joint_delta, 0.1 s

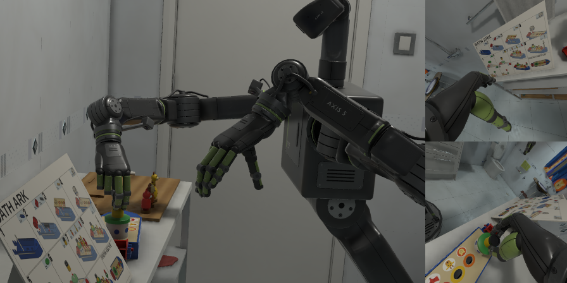R joints 82 9 -77 63 108 -74 -56, 511 64 124, 0 0 -100, -26 97 0, 21, tips 15 27 124, 25 63 126, 6 63 125, -10 40 62, -21 39 56. L joints 98 104 -62 138 86 -94 52, 297 402 267, -1 0 -100, -94 -35 0, 96, tips 15 12 123, 21 -106 124, 4 -106 125, -13 -107 122, -28 -104 102. Torso joints 415. Base. Camera 456 1646 613, -10 -97 -21, -99 8 6

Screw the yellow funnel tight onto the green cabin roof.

R503556475619419610731485t501514497i499493497m500495498r500500497l500500498 B500500500
